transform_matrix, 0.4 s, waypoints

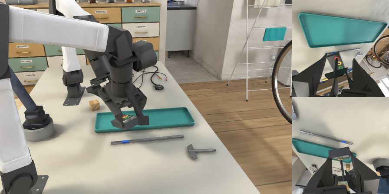R 325 -116 118, -3 37 -93, -86 -49 -17, 54. L 283 31 122, 37 -31 -88, 92 3 38, 75. Camera 334 -670 477, 6 89 -46, 100 -7 0
right matrix: 0.513 -0.858 -0.033 0.325 -0.790 -0.486 0.374 -0.116 -0.336 -0.166 -0.927 0.118; gripper: 0.054
left matrix: 0.094 0.923 0.374 0.283 0.951 0.027 -0.307 0.031 -0.293 0.385 -0.875 0.122; gripper: 0.075

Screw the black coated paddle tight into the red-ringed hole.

right matrix: 0.512 -0.858 -0.032 0.325 -0.790 -0.485 0.374 -0.116 -0.336 -0.166 -0.927 0.118; gripper: 0.044
left matrix: -0.621 0.689 0.374 0.252 0.618 0.724 -0.307 0.017 -0.482 0.040 -0.875 0.114
